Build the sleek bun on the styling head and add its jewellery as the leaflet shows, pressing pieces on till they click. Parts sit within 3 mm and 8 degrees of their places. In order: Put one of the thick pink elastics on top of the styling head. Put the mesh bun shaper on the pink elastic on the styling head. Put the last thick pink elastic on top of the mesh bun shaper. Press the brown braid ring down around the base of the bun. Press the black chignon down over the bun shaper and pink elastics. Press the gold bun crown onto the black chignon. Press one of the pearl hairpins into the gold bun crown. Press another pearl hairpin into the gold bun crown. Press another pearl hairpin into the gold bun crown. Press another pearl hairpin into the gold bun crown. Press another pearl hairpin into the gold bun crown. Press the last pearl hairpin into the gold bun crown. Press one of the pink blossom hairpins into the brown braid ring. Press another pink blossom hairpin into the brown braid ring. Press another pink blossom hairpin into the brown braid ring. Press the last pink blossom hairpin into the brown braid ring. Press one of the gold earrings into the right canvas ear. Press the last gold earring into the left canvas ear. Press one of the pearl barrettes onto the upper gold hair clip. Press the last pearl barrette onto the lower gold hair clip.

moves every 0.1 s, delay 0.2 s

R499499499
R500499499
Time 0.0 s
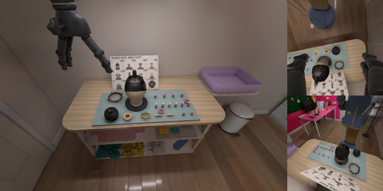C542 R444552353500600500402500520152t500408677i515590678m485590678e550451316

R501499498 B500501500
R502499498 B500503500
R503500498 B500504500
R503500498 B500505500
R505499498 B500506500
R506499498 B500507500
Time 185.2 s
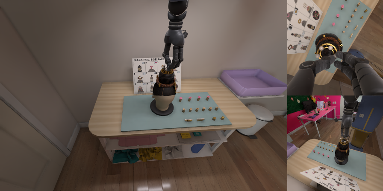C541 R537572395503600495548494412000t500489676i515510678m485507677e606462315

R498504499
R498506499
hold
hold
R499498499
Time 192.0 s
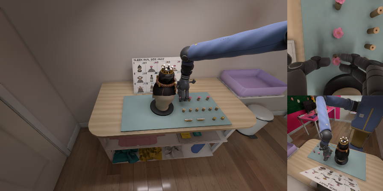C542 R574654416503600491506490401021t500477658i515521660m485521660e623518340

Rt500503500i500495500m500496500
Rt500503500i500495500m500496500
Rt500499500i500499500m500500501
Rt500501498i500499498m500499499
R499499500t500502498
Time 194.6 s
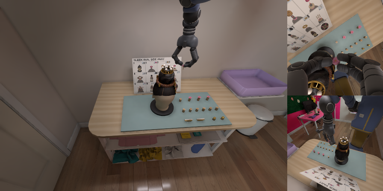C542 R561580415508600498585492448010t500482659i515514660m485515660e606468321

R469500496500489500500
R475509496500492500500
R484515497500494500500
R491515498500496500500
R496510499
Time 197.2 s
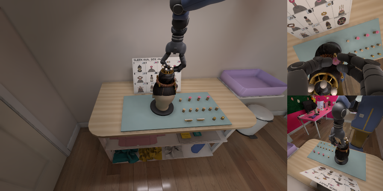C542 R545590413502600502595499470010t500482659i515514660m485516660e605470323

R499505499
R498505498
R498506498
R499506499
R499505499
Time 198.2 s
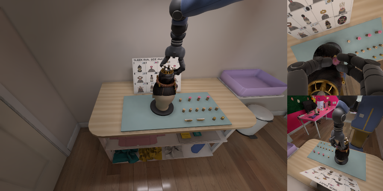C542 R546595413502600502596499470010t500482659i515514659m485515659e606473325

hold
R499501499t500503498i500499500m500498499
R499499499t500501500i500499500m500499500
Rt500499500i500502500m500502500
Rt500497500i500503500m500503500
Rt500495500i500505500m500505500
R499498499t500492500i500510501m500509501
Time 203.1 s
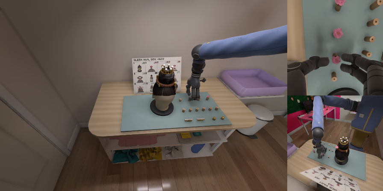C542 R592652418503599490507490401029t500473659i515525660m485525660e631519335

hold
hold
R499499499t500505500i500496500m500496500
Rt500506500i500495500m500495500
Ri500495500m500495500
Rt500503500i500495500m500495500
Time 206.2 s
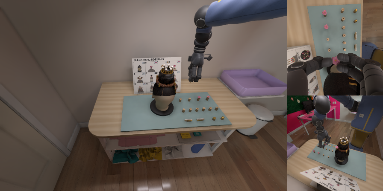C542 R579603410501600491490491401010t500482659i515514660m485515660e629489323

R472456483499506500500e484472488
R470460481499506500500e482470487
R466465480499506500500e482472488
R464472479500505500500e487482492
R465484479500504500500
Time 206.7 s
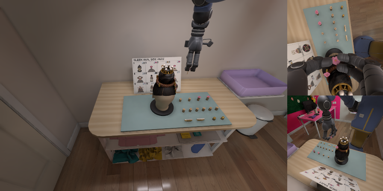C542 R563578400500600490477491403010t500482659i515514660m485515660e619468314

R469494480499503501500
R474505484499503501500
R480512488
R487516493499502500500
R493516496
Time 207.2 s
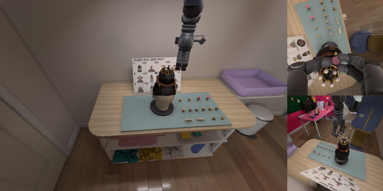C542 R549576392499600491472491405010t500482659i515514660m485515660e617466313

R497509498
hold
hold
hold
R498500499
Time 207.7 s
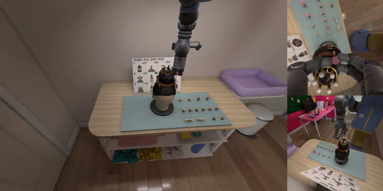C542 R547582390499599490470490405010t500482659i515514660m485515660e618470316

R498502499501500500500
R499504499502500499500
R499504499503500499500
R499504498503500499500
R499504499502500499500
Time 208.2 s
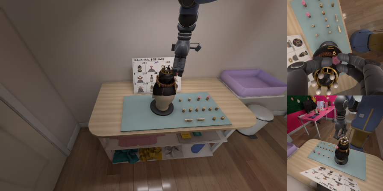C542 R547583390500600491471492405010t500482659i515514660m485515660e618470316

R498504499502500499500
R498505499502500499500t500506496i500497499
R499505498502500498500e499500501
R499504498e498500501
R498504499502500499500
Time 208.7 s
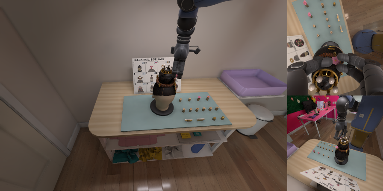C542 R547586390501600495470496405010t500482659i515514660m485515660e620471316

R499505499
R499505499
R499504499
R498504499
R498505499
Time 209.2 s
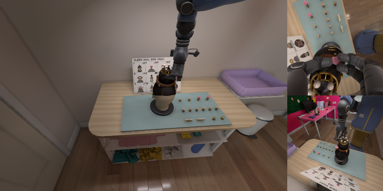C542 R547589390503600497470498405010t500482659i515515660m485515660e619471316

R499505499
R499505499
R498505500
R498506500
R499506500
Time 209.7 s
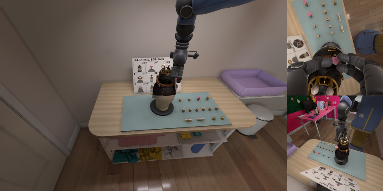C542 R547592390503600497470498405010t500482658i515515660m485514660e620473317

R499505499
R499506499
R498507499
R498507500
hold
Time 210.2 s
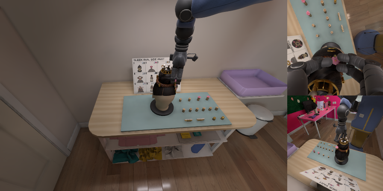C541 R547595390503600497470498405010t500482659i515514659m485514659e620475319

hold
R499501499t500503498i500499500m500498499
R499499499t500501500i500499500m500499500
Rt500498500i500502500m500502500
Rt500497500i500503500m500503500
Rt500495500i500505500m500505500
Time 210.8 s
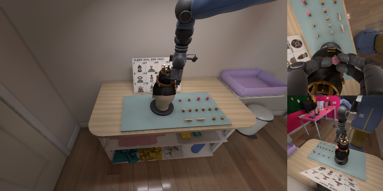C542 R547596390503600497470498405010t500482659i515514659m485514659e620475319

Rt500492500i500509501m500510501
R498497499t500494500i500508501m500509501
R498496499
hold
hold
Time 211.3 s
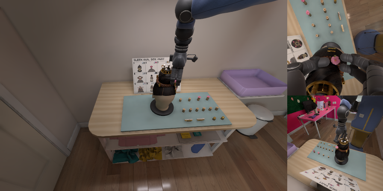C542 R547595390503600497470498405027t500474658i515523660m485524660e620475319

R499498500
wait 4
R499488499e499494496
R499476499e498488492
R502470500500499500500t500501500e498486490
R508473502
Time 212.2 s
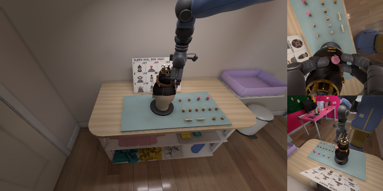C542 R547594390503600497470498405030t500473659i515525660m485525660e620474318

R517479508499498500500
R526487512499497500500
R535498516499496500500
R541508519499495500500
R544519520499495500500e510512503
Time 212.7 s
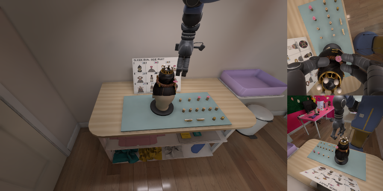C542 R556582394502600496474497403029t500474658i515525660m485525660e622469313

R543527519500494499500
R540533517500494499500
R537537516499494499500
R534541516499493500500
R532542515500493500500e516537516
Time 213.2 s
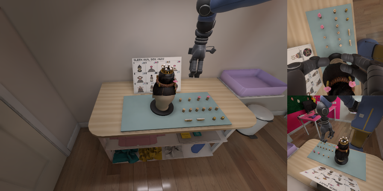C542 R576593404502600494483495402029t500474658i515525660m485525660e627475314

R531544514500494500500e517539516
R532545513500494500500e513538516
R530544513500493500500e513542516
R529545513500494500500e511543516
R527544512500495500500
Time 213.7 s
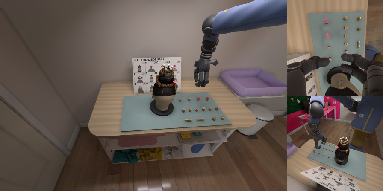C542 R594616412502600492495492400029t500474658i515525660m485525660e633492322

R524541511500495499500e505537514
R519537508500496499500e507539512
R512533505500497500500e505534510
R506528503
R501520501501499500500
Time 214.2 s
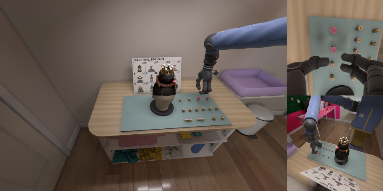C542 R608638418502599490505490401029t500474658i515525660m485525660e637511328

R499510500
hold
hold
hold
hold
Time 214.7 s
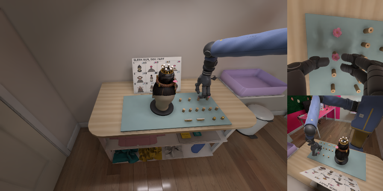C542 R610648419502600490507490401029t500474658i515525660m485525660e638517330

R500502499
R501505499500500499500
R501507500
R499507500
R499507500
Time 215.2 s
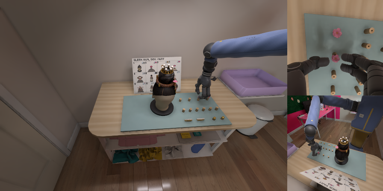C542 R611650419503600490506490401029t500474658i515525660m485525660e638519330

R499506499e501514504
hold
R500500499
R499498500500500500500
hold
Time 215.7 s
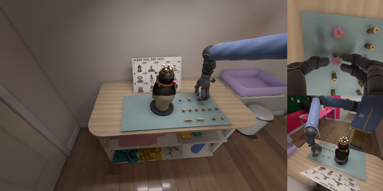C542 R611654419503599490506490401029t500474658i515525660m485525660e639522331

Rt500504500i500496500m500496500
Rt500505500i500495500m500495500
Ri500495500m500495500
Rt500503500i500495500m500495500
Rt500502500i500495500m500495500
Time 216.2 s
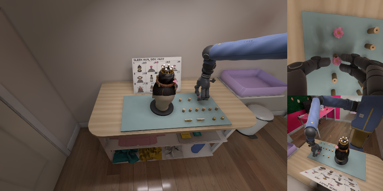C542 R611653419503599490506490401021t500478658i515521660m485522660e639522331

R499498499t500503500i500495500m500495500
Rt500503500i500501500m500500499
Rt500504500i500501500m500501500
Rt500500499i500498499m500498499
Rt500501498i500495498m500496499
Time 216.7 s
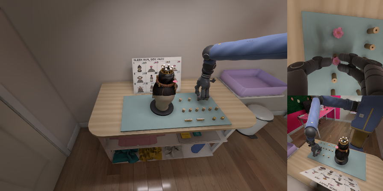C542 R611653419503599490506490401014t500481659i515518660m485518660e639522331

hold
Rm500496499
Ri500497499
hold
hold
R499488500
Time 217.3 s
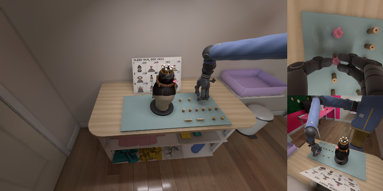C542 R611653419503599490506490401012t500482657i515516660m485516660e639522331

R499476500t500501500
R496464499500499500500t500502499i500497499m500497499
R491458498500498500500t500503499i500497499
R484453496500497500500t500504498i500496499m500497499
R477452493499497500500t500505498
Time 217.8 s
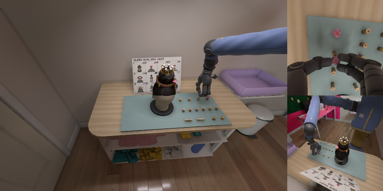C542 R610643419503600491507490401011t500481658i515515660m485515660e639517329

R472452490499497500500m500497499e488472497
R469453488500496500500t500505498m500496499
R468454486500496500500i500495498
R467457485499496500500e484469495
R466458483499495500500e478462494
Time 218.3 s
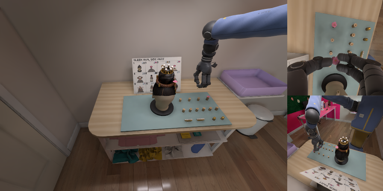C542 R597619415503600492514491401010t500482658i515515660m485514660e636502325

R465458481499495500500e481466493
R465460480499495500500
R464461480499495500500e482471492
R464463480499495500500e477466490
R462462480499495500500e478469490
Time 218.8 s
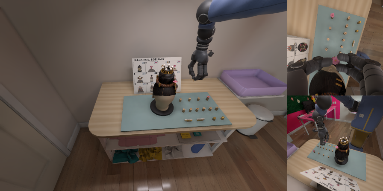C542 R580598406504600492522491403010t500482659i515514660m485514660e629485320

R460464480499495500500e482477492
R460466480499495501500e482479493
R458468481499495501500e473471490
R456470481500496500500e470472491
R452473483500496500500e472480497
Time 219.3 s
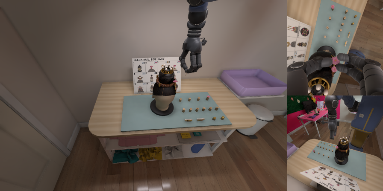C542 R561580396505600492531491405010t500481659i515514660m485514660e619468314

R451479485499496500500e475488503
R453488489499496501500e476494508
R454497492499496501500
R460507495
R467514498500498500500
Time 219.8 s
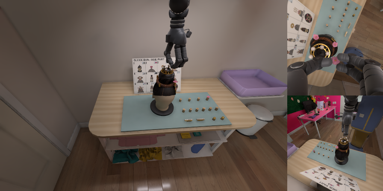C542 R535570388506599492538490408010t500481659i515514660m485514660e602458313

R476522500500498500500t500506496i500496498
R484526501500498501500
R491525500
R496519499
R498510498501499500500
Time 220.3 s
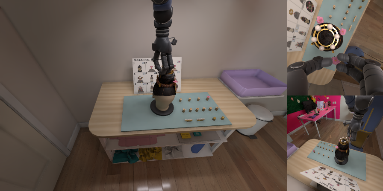C542 R524580388506599491541490410010t500482659i515514660m485514660e597462320

hold
hold
hold
R499500500
R500502500
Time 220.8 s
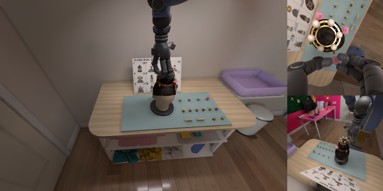C542 R523584388506599492542490410010t500482659i515515660m485514660e597465323

R500503500499500499500
R500504499
R499504499500500499500
R500504500e495501502
R500504500500500498500e494501502
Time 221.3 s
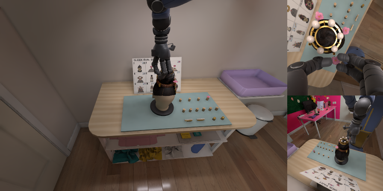C542 R524586388507599491542489410010t500482659i515515660m485514660e597466323

R499504499e495503504
R499504499
R499504499
R499504499
R499504499
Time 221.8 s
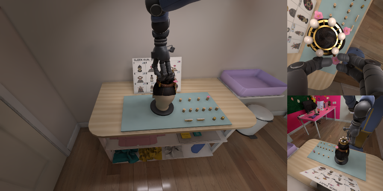C542 R524589389509599491542488410010t500482659i515515660m485514660e595466324

R499504499
R499504499
R499504500
R499504500
R499505499
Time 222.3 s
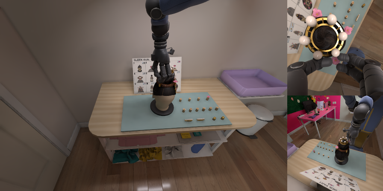C542 R524591389509599491542488410010t500482658i515515660m485514660e595468325

R499506499
R499505499
R498505499
R498506499
R499507499
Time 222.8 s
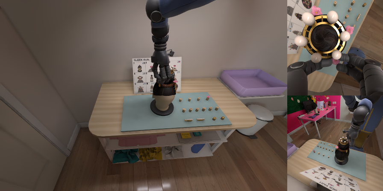C542 R524594389509599491542488410010t500482658i515515660m485514660e596469327

R499506499
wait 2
R499501500t500503499i500498500m500499500
R499500500t500501500i500499500m500499500
Rt500498500i500501500m500501500
Rt500497500i500503500m500503500
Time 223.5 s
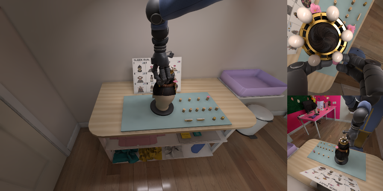C542 R524596389509599491542488410010t500482658i515515660m485514660e596470328

Rt500495500i500505500m500505500
R499499499t500492500i500510501m500511501
R499497499i500509501m500512501
R499495499t500497500m500507500
Ri500502500m500502500
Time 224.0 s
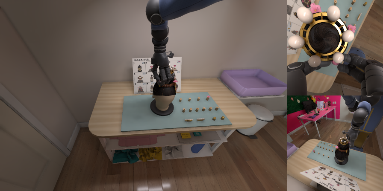C542 R524596389509599491542488410020t500476658i515520660m485519660e596470327

Rm500499500
hold
hold
R499488499
R499476499
R499463500500501500500e494482487
